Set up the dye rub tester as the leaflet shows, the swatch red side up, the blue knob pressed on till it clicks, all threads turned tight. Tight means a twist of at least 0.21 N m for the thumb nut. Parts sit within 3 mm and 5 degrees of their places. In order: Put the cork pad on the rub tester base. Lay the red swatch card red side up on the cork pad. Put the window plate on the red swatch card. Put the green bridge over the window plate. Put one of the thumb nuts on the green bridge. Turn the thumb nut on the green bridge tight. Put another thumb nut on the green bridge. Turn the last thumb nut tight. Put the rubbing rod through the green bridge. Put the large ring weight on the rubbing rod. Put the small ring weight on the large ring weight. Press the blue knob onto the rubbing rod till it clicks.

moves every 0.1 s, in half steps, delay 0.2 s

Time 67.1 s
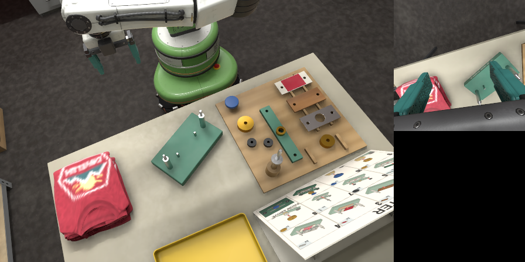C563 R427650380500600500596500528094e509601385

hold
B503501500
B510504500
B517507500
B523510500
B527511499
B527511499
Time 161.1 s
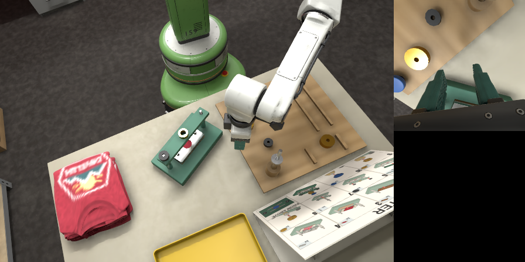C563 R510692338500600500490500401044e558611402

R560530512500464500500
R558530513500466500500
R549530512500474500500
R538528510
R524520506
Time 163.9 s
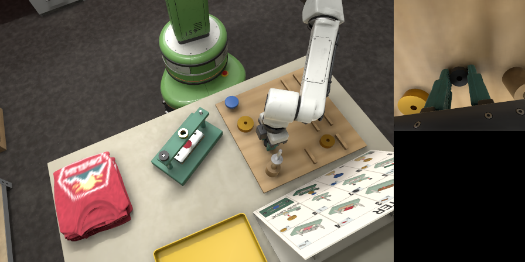C563 R532712343500600500529500404029e560622414

R492474503500494500500e510480498
R484464504500484500500e510486503
R475464507500474500500e508492504
R467466508500466500500
R463468509500464500500
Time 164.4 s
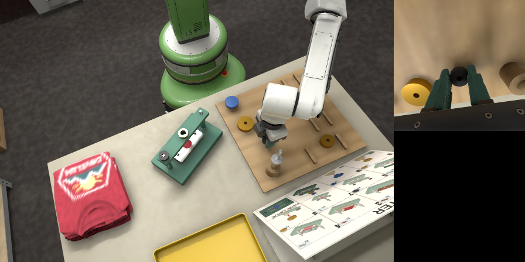C563 R530707344500600500537500407029e561619414

R463470509500464500500
R463470509500464500500
R461472510500464500500
R461472510502466499500
R460474513503466501500
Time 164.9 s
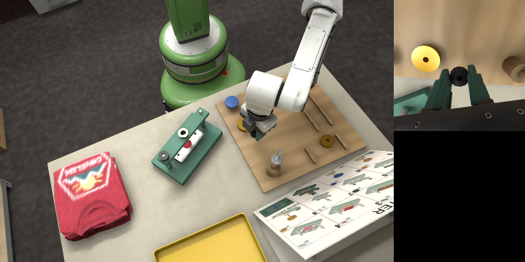C563 R520699346500600499566499425029e562619415

R460474513501464502500e495500493
R461474510500464500500
R461474510500464500500
R459476511500464500500
R459474511500464500500
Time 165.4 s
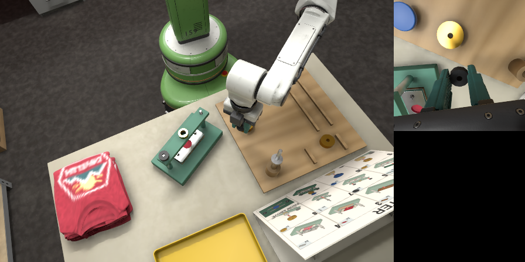C563 R509691349500600500587500451029e560620413

R459476511500464500500
R459476511500464500500
R459476511500464500500
R459478511500466500500
R457478511500466500500
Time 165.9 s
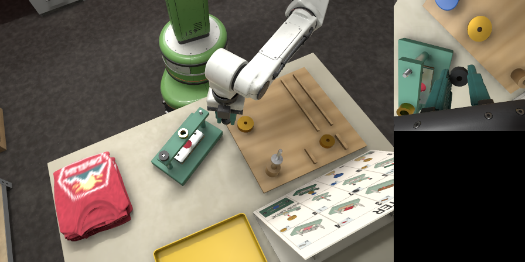C563 R498685352500600500599500483029e557623411

R457478511502464499500e480508482
R457480511502464499500e480508480
R455484512500466500500
R459492511500476500500
R471504508500490500500
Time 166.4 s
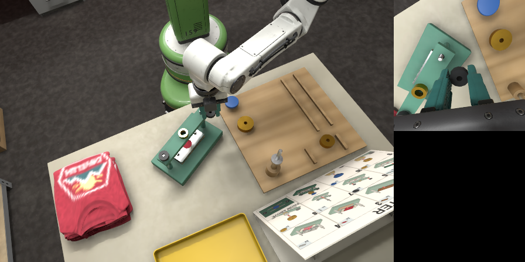C563 R487679355500600500599500516029e552626407

R482510504
R492506503
hold
hold
hold
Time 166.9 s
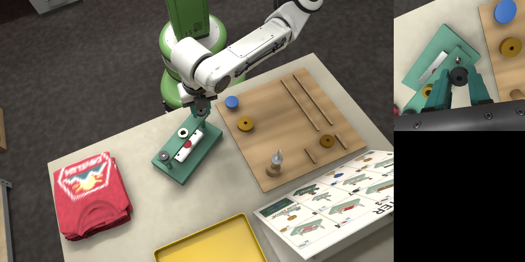C563 R481680356500600500597500524029e548629405

R499500503
R498500507
R497502510
R498502511
R498502511
R498500511
R497502510
